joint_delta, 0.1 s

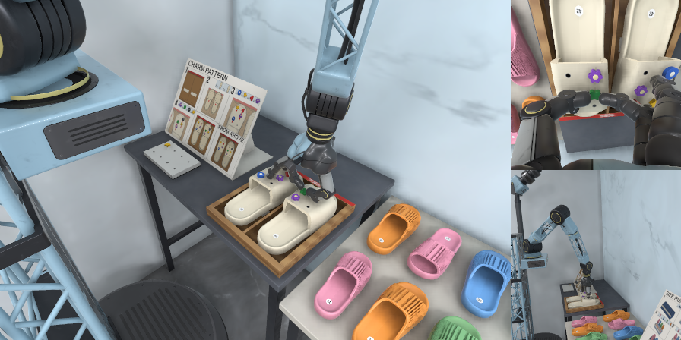R joints 57 56 31 123 113 -22 119, 504 -221 870, 1 11 -99, 1 99 11, 11, tips 0 -20 158, 30 100 174, 0 15 160, -30 101 174. Torso joints 670. Camera -1 -584 1399, 53 59 -61, 75 -67 1

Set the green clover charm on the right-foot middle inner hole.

R500499500501500501500489t500502500i500500500m500498499r500500500
